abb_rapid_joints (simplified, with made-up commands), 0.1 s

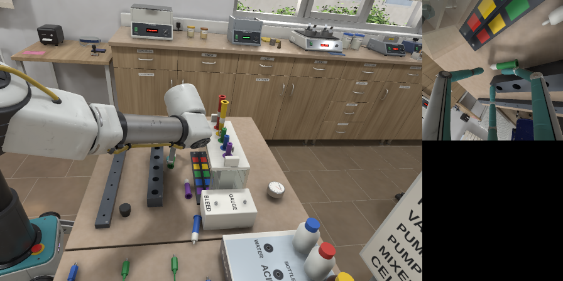R joints 53 43 -75 66 -75 58 -6, 582 -129 35, 3 55 -83, -97 -18 -16, 50, tips 0 -32 199, 25 17 199, -28 16 200. Torso joints 470. Base. Camera 409 -776 526, 37 75 -55, 92 -38 10
MoveAbsJ [52.6,43.2,-74.9,66.3,-75.1,57.7,-6.0], v10, fine, tool0;
g_MoveTo 50.1;
Set_thumb [0.0,-31.9,199.1];
Set_index [25.3,16.6,199.4];
Set_middle [-27.9,16.0,199.6];
Set_torso [469.6];
Set_base [0.0,0.0,0.0];

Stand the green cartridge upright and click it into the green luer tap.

MoveAbsJ [52.8,42.4,-74.6,64.2,-74.5,58.4,-7.6], v100, fine, tool0;
g_MoveTo 52.0;
Set_thumb [0.0,-32.0,199.0];
Set_index [28.0,16.5,200.1];
Set_middle [-28.1,16.0,199.6];
Set_base [0.1,0.1,0.0];
